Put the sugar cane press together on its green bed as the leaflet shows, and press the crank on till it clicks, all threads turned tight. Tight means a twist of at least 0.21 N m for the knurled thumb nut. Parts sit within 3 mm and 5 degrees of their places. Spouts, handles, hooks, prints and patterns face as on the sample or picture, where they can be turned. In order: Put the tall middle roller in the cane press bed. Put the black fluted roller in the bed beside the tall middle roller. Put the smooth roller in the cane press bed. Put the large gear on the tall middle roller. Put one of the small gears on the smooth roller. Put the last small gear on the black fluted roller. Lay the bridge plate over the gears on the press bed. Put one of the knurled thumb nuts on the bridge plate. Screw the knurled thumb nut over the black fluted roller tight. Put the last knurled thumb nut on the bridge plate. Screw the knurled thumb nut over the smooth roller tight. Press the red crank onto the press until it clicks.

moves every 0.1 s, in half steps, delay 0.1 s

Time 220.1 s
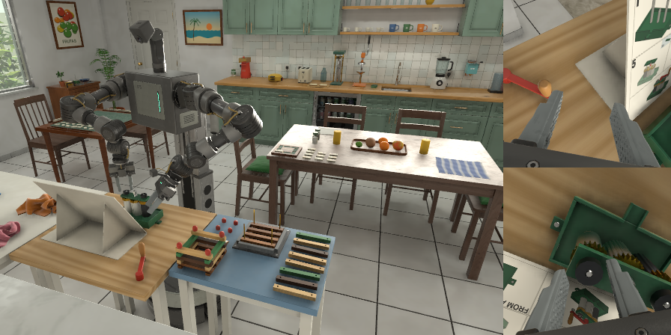C524 R346684606499600500595501530041e295590625 L395676540441576472457500590051e491591558

R401478548 L500530451510464481500
R398482551 L498528451510462483500
R399484550 L501528452512462482500
R399486550 L503530454513462484500
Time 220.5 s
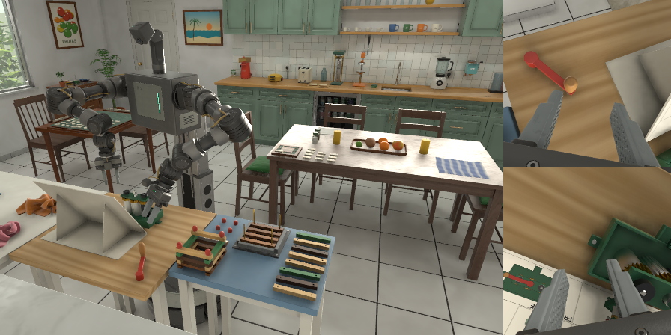C524 R327680616500600499595500530041e276585635 L395682530458584466436499577051e480591551

R399486550e413478573 L504530451515462483500e425492463
R399488550e419478577 L503530454516464485500e427494468
R399488550e421480583 L501528454516464485500e428496470
R399492550502500499500e426486590 L503530458516464487500e430500476
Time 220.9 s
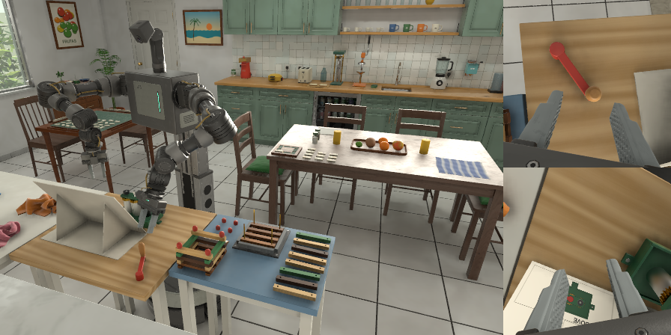C524 R307678626500600500595500530041e259581651 L396688521475591467419500559051e466591544

R399488550e430482594 L500528457517462489500e434504479
R401488550 L500528457518462491500
R399488550 L503530458518462491500
R408488545 L502528456519464493500
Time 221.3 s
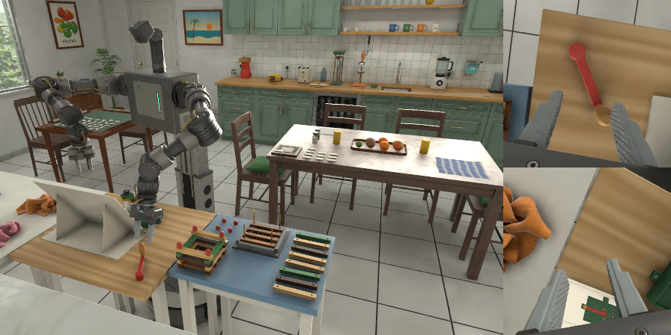C524 R287675636500600500595500530041e246578671 L396694512489596474407500536051e453592541

R428492535 L499528460519464495500
R453496523 L498528458519464495500
R480498510 L498528458520464496500
R494498502 L499528455520464496500
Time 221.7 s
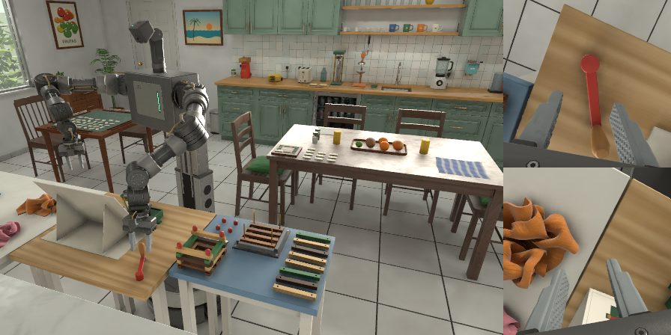C524 R277674641500600500595500530041e242577682 L395699504498599485401500512051e441597540

L498528458519464499500
L497526460517466500500
L498522467515470500500
L497514475511478500500
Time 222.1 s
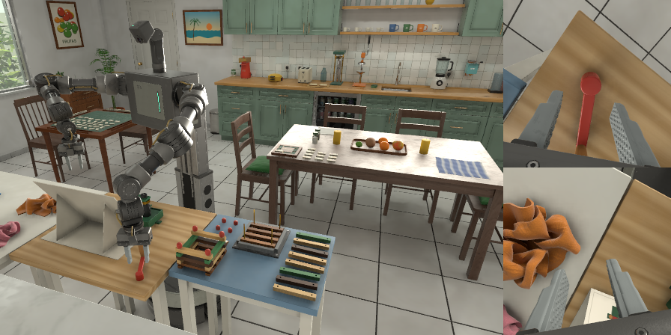C524 R277674641500600500595500530041e242577682 L395705496500600499401500489051e424604542

hold
L502500495500496500500
hold
hold
